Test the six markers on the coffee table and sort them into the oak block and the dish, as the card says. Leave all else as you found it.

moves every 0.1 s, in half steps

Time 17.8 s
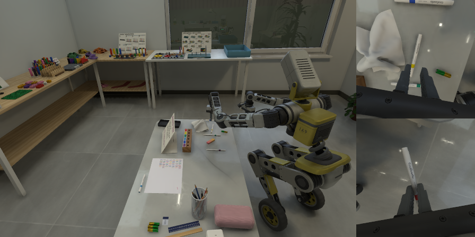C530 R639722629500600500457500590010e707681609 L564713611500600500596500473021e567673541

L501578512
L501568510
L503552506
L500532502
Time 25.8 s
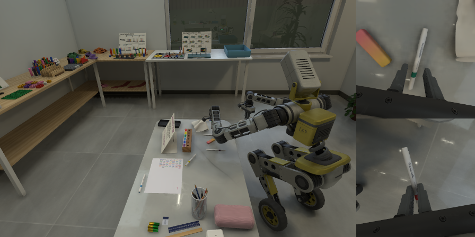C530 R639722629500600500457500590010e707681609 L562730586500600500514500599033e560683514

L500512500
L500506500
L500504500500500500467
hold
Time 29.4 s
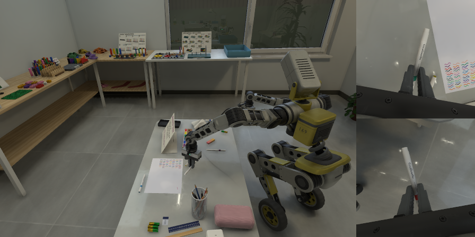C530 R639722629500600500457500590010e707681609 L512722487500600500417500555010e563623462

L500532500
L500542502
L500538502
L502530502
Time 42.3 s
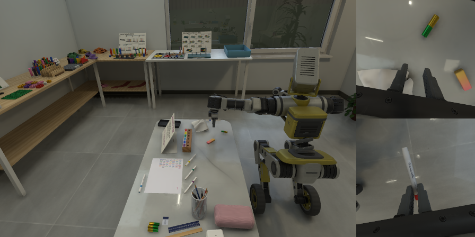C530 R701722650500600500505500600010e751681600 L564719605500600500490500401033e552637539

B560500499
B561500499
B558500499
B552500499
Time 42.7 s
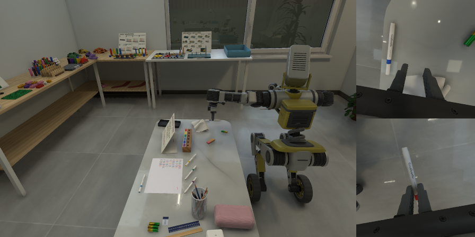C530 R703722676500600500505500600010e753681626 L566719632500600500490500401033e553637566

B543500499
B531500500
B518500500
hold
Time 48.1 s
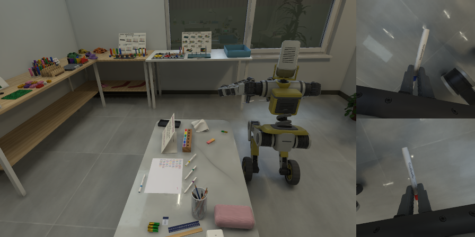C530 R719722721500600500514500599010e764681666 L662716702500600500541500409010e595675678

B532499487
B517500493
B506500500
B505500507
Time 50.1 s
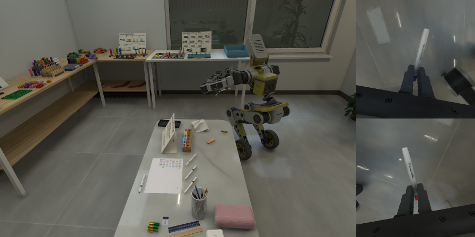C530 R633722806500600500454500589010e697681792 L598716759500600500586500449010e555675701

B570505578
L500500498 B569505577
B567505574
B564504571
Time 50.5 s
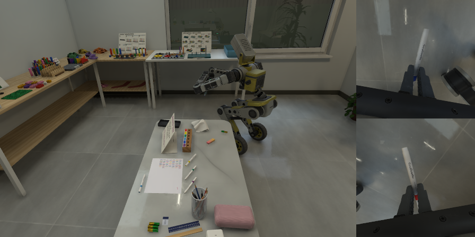C530 R585722819500600500433500574010e655681819 L563716764500600500596500474010e539675697

R500500500 B560503567
B557503563
B552503557
B547503552
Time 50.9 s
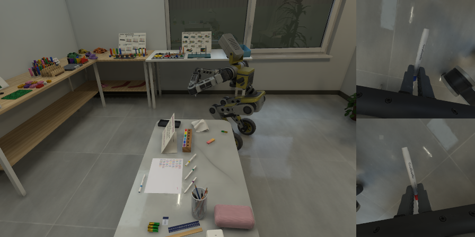C530 R548722821500600500420500560010e617681834 L538716762500600500600500493010e527675692

B541502546
B535501539
L500500502 B529500532
R502500502 B523500525
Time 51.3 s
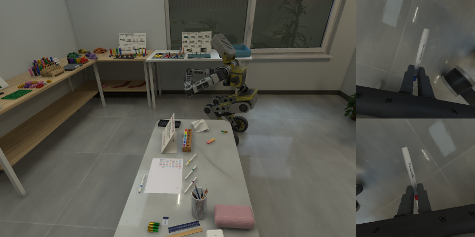C530 R527722818500600500413500550010e592681840 L523716759500600500600500504010e520675687

B516500518
L500498502 B509500510
hold
L500500500 B503500502
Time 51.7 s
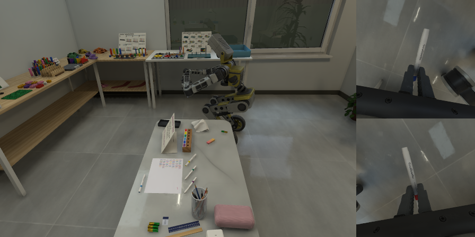C530 R518722817500600500411500546010e585681841 L517716757500600500600500509010e518675686

B508500505
R500500502 B514500509
B519500512
B523501515
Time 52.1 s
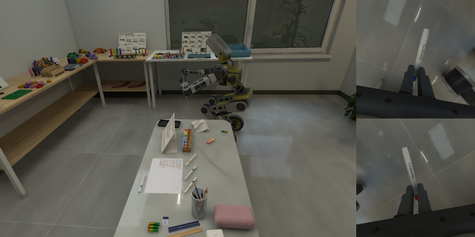C530 R512722817500600500410500544010e578681843 L512716757500600500599500511010e514675686

B528501518
B532501520
R498500498 B537500523
B541501526
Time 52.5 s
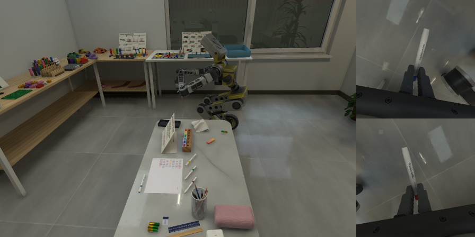C530 R496722816500600500408500538010e560681846 L500716756500600500599500517010e506675686

B544501529
B548501531
B552501533
R500502500 B555502535
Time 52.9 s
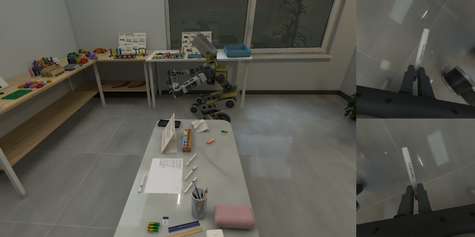C530 R471722813500600500404500529010e532681849 L480716754500600500596500526010e493675685

L500500498 B558503537
B561503539
B564502541
B567502543
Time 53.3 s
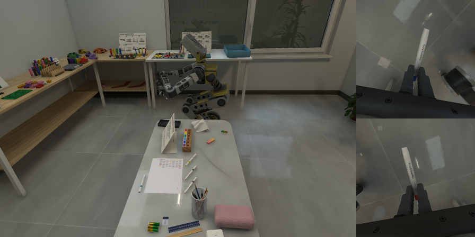C530 R440722805500600500402500518010e496681848 L456716748500600500593500538010e477675681

B569503544
B570503545
B571503546
B573503547
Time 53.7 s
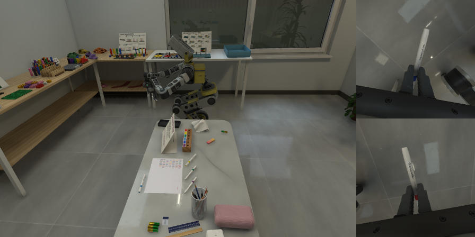C530 R410722795500600500400500506010e455681843 L433716740500600500587500548010e460675674

B574503547
B574503547
B574503548
B574504548
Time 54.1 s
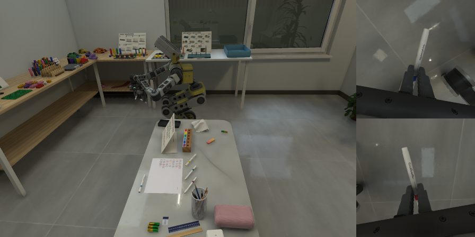C530 R375722777500600500400500492010e413681831 L406716726500600500580500561010e442675665

B574504547
B573503547
B572503546
B571503545
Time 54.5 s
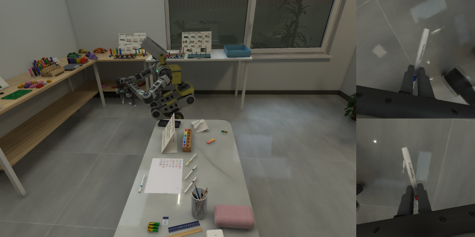C530 R340722751500600500403500475010e374681813 L379716706500600500569500573010e426675653

B569503544
B567502543
B564502542
B562502540
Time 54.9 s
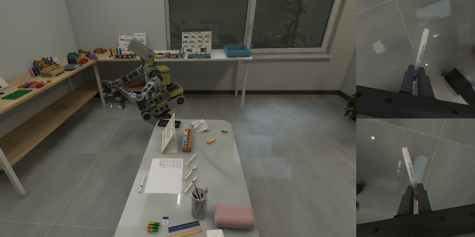C530 R318722729500600500407500464010e340681792 L361716689500600500560500580010e413675640

B559502538
B556502536
B553502534
B550501531
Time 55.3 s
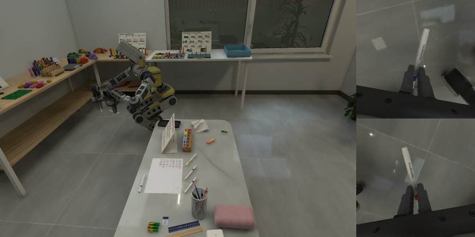C530 R297722703500600500412500453010e314681771 L345716668500600500549500587010e404675628

B546501529
B541501527
B537501524
B533501521
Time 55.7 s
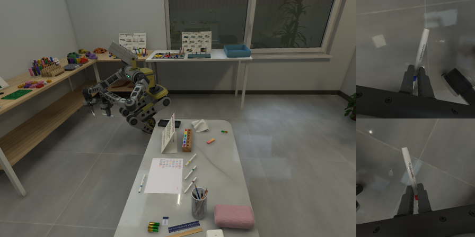C530 R285722684500600500416500446010e296681754 L336716653500600500542500591010e398675619

B529501518
R500500502 L498500502 B524500516
B519500513
B514500509
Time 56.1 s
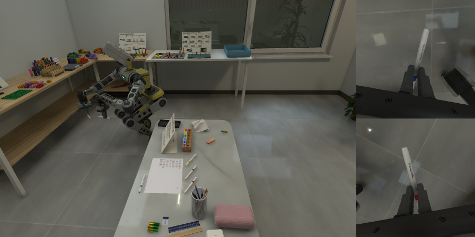C530 R278722673500600500419500442010e287681743 L331716645500600500537500593010e394675613

B510500506
hold
hold
R500498500
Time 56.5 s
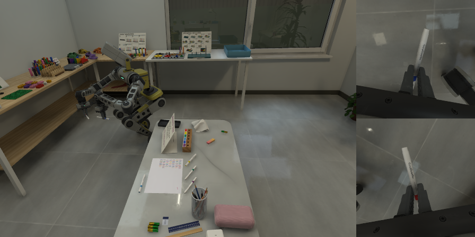C530 R277722670500600500419500441010e284681740 L330716643500600500536500593010e393675612

hold
hold
hold
B504500503
B509500508
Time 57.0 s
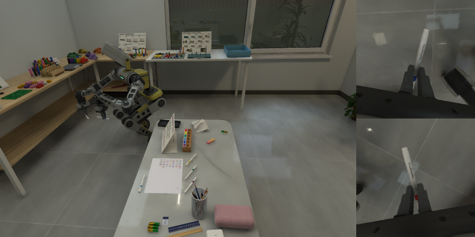C530 R277722670500600500420500440010e284681740 L330716642500600500536500593010e393675611

B516500514
B522500519
B528501524
B533501529
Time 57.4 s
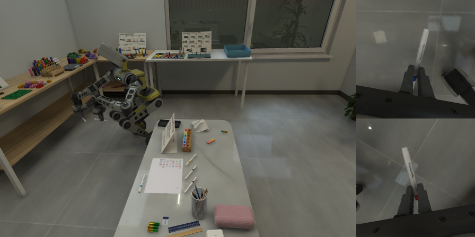C530 R273722658500600500423500436010e277681729 L327716634500600500531500595010e393675607

B539501533
R502500498 B544501538
B549502542
L502500500 B553503546
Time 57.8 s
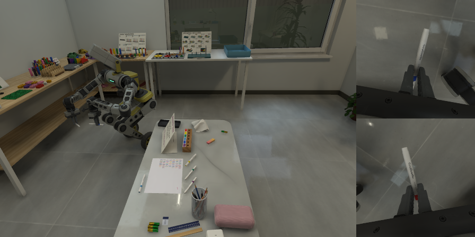C530 R267722630500600500432500427010e263681704 L324716613500600500518500598010e392675596

B557503549
B561503553
B564503555
B567503558
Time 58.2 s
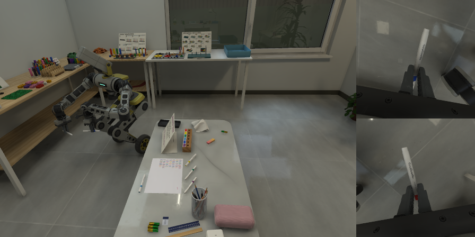C530 R264722594500600500445500417010e249681668 L323716587500600500502500600010e393675582

B569504560
B571504561
B572504562
B572504563
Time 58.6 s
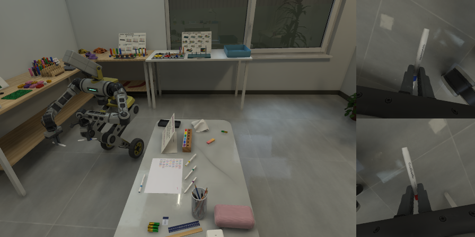C530 R269722554500600500462500408010e239681623 L328716558500600500483500599010e398675566

B572504563
B572504562
B572504562
B570504561
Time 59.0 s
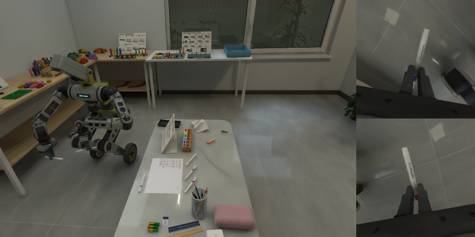C530 R279722519500600500478500403010e239681577 L336716532500600500467500594010e405675550

B568504559
R500500500 B565504556
B563503554
B559502551
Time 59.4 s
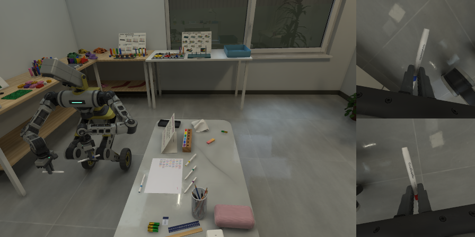C530 R298722481500600500497500400010e246681535 L352716505500600500449500586010e414675537

B555502548
B551502544
B546502540
B541502535
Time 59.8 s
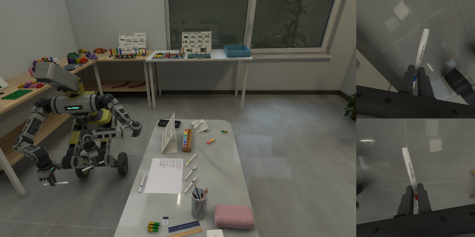C530 R314722458500600500510500400010e256681503 L365716489500600500438500579010e423675529

B536501531
B530500526
R498500500 B524500521
B519501516
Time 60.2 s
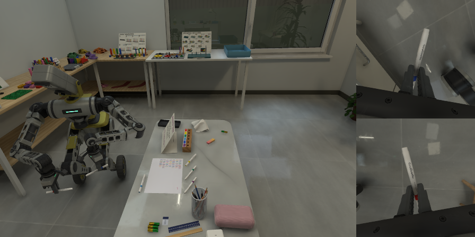C530 R325722445500600500517500402010e265681485 L373716481500600500433500574010e429675524

R498500500 L500500498 B513500511
B506500506
B502500505
B504500512
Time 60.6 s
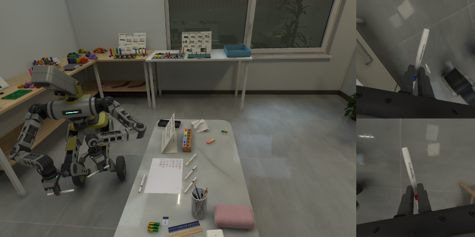C530 R328722443500600500520500402010e267681480 L376716479500600500431500572010e430675523

B509500524
R502500500 B513500537
L500500502 B517501548
B520501557
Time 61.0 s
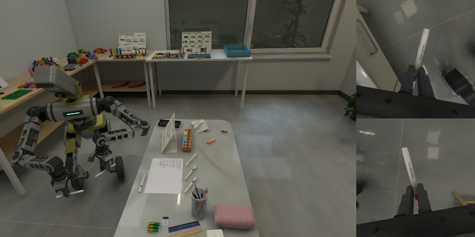C530 R345722439500600500531500405010e278681470 L387716481500600500423500563010e436675530

B523501564
R502500500 L502500500 B525501570
B526502574
B526502577
